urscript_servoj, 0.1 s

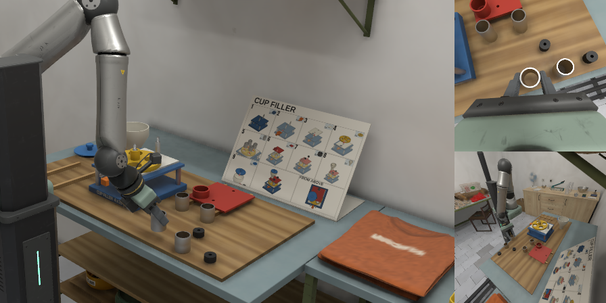R joints 124 43 -26 137 -56 -47 -159, -274 -296 877, -14 -57 -81, -97 24 0, 40. Torso joints 593. Base. Camera -1266 688 1590, 58 -73 -35, -77 -64 5
servoj([2.1727, 0.7498, -0.4578, 2.3954, -0.9758, -0.8252, -2.7790])
rq_move(162)
set_torso([0.593])
set_base([0.000, 0.000, 0.0000])

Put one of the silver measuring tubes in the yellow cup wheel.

servoj([2.1120, 0.6743, -0.4456, 2.4061, -1.0053, -0.7630, -2.7325])
rq_move(255)
